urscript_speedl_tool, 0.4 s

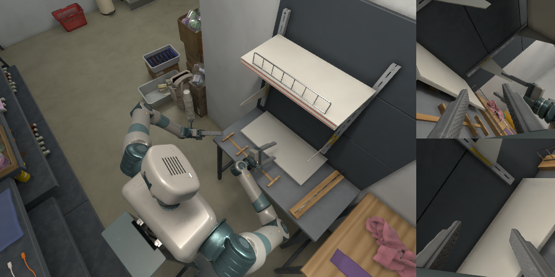R 323 1141 596, 81 27 52, 6 84 -54, 84. L 27 1196 755, 97 -18 -17, -24 -85 -48, 58. Base. Camera 1343, -4 86 52, 100 4 0

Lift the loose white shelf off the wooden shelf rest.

speedl(in_tool([-0.092, 0.099, -0.015, 0.18, -0.08, 0.61]), a=5) # right
rq_move(69) # right
speedl(in_tool([-0.027, 0.027, -0.058, -0.21, -0.80, -0.75]), a=5) # left
rq_move(127) # left
set_base([0.000, 0.000, 0.000])
